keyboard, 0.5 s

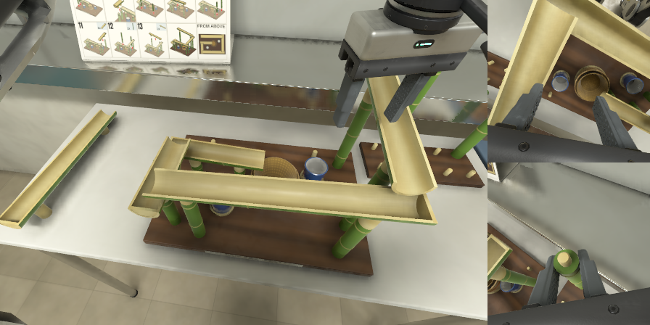R 388 195 452, -44 70 57, 79 0 61, 25. L 167 211 252, 2 100 3, -99 2 -12, 64. Base. Head 8 52. Camera 513, 0 78 62, 100 0 0

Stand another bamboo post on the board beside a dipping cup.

R> a105 f7 w18 e12 x24 L> a109 f19 w19 q28
